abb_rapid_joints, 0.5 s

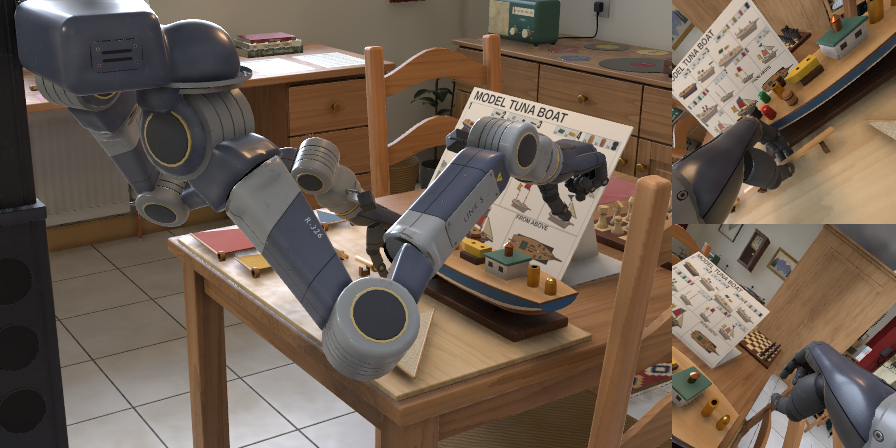R joints 62 53 -61 97 51 -50 1, 615 -276 230, 48 13 -87, 84 22 50, 13, tips 15 27 124, 15 67 125, 6 43 74, -10 41 66, -22 39 60. L joints 24 39 -75 94 4 -79 56, 523 38 44, 9 0 -100, -100 1 -9, 5, tips 15 -37 124, 24 -58 125, 6 -57 126, -10 -42 56, -22 -42 51. Torso joints 523. Base. Camera -359 -1230 651, 50 81 -32, 85 -52 -1
T_ROB_R: MoveAbsJ [62.3,53.1,-60.9,97.0,51.3,-50.2,0.9], vmax, fine, tool0;
T_ROB_R: g_MoveTo 13.2;
T_ROB_R: Set_thumb [15.0,26.8,124.0];
T_ROB_R: Set_index [15.1,66.9,125.2];
T_ROB_R: Set_middle [6.5,43.2,73.9];
T_ROB_R: Set_ring [-10.2,40.5,66.0];
T_ROB_R: Set_little [-21.8,38.6,59.6];
T_ROB_L: MoveAbsJ [23.9,39.4,-74.6,94.4,4.3,-78.9,55.5], vmax, fine, tool0;
T_ROB_L: g_MoveTo 5.2;
T_ROB_L: Set_thumb [15.1,-37.1,124.3];
T_ROB_L: Set_index [23.7,-57.5,125.0];
T_ROB_L: Set_middle [6.5,-57.0,125.7];
T_ROB_L: Set_ring [-10.5,-42.4,55.9];
T_ROB_L: Set_little [-21.9,-41.7,51.2];
Set_torso [522.7];
Set_base [0.0,0.0,0.0];

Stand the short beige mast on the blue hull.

T_ROB_R: g_MoveTo 13.7;
T_ROB_R: Set_thumb [14.9,26.8,123.9];
T_ROB_R: Set_index [15.0,66.5,125.2];
T_ROB_R: Set_middle [6.4,43.4,73.7];
T_ROB_R: Set_ring [-10.2,40.7,65.6];
T_ROB_R: Set_little [-21.1,39.4,58.9];
T_ROB_L: MoveAbsJ [21.9,44.0,-70.4,97.2,10.9,-82.2,55.2], vmax, fine, tool0;
T_ROB_L: g_MoveTo 0.0;
T_ROB_L: Set_thumb [16.2,-49.0,120.4];
T_ROB_L: Set_index [22.7,-52.7,123.5];
T_ROB_L: Set_middle [5.9,-50.7,122.5];
T_ROB_L: Set_ring [-10.7,-42.7,55.5];
T_ROB_L: Set_little [-21.1,-40.8,52.0];
